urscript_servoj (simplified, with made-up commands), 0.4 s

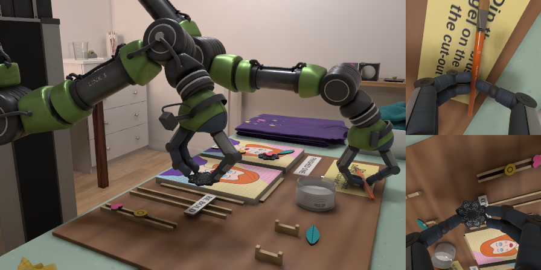R joints -23 6 113 -21 -83 -151, 517 -80 871, 0 0 -100, -98 18 0, 38, tips 0 -28 130, 12 27 130, -12 27 130. L joints -1 38 51 -15 -51 -156, 751 234 790, 0 0 -100, 95 30 0, 4, tips 0 11 127, 12 -10 130, -12 -10 130. Torso joints 594. Base. Camera 807 -587 1101, -48 84 -25, 87 50 0
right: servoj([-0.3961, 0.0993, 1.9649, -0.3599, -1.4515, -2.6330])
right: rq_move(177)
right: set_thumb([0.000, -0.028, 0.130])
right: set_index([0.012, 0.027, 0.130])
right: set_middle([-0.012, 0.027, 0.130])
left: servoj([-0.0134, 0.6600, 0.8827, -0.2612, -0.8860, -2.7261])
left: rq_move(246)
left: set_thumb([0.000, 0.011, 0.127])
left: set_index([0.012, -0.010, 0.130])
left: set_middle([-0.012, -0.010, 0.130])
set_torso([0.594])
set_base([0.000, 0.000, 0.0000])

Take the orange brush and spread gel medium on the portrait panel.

right: rq_move(208)
right: set_thumb([0.000, -0.017, 0.125])
right: set_index([0.012, 0.020, 0.128])
right: set_middle([-0.012, 0.019, 0.127])
left: servoj([-0.0137, 0.6479, 1.0348, -0.2369, -1.0214, -2.7679])
left: rq_move(255)
left: set_thumb([0.000, 0.005, 0.124])
left: set_index([0.012, -0.005, 0.127])
left: set_middle([-0.012, -0.005, 0.127])
set_base([0.000, 0.000, -0.0002])
